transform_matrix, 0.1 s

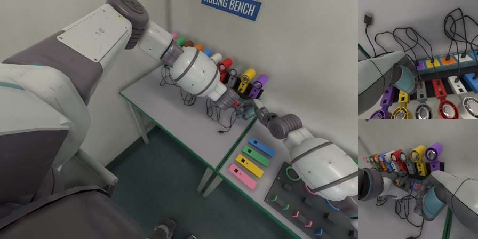R 684 56 101, -8 70 -71, 99 11 0, 0, tips 25 47 133, 30 63 135, 9 56 78. L 782 162 130, 97 21 -9, 5 18 98, 0, tips 21 -46 153, 26 -67 155, 9 -55 79. Base. Camera 109 38 743, 47 31 -82, 54 -84 0
right matrix: -0.076 0.994 -0.076 0.684 0.704 0.108 0.702 0.056 0.706 0.000 -0.708 0.101; gripper: 0.000; thumb: 0.025 0.047 0.133; index: 0.030 0.063 0.135; middle: 0.009 0.056 0.078
left matrix: -0.218 0.050 0.975 0.782 0.963 0.175 0.206 0.162 -0.161 0.983 -0.086 0.130; gripper: 0.000; thumb: 0.021 -0.046 0.153; index: 0.026 -0.067 0.155; middle: 0.009 -0.055 0.079
base: 0.000 0.000 0.000

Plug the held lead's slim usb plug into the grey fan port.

right matrix: -0.077 0.994 -0.073 0.684 0.704 0.106 0.702 0.057 0.706 0.002 -0.709 0.101; thumb: 0.026 0.057 0.128; index: 0.030 0.054 0.129
left matrix: -0.221 0.059 0.974 0.792 0.961 0.182 0.207 0.161 -0.165 0.982 -0.097 0.129; thumb: 0.024 -0.061 0.148; index: 0.028 -0.052 0.149
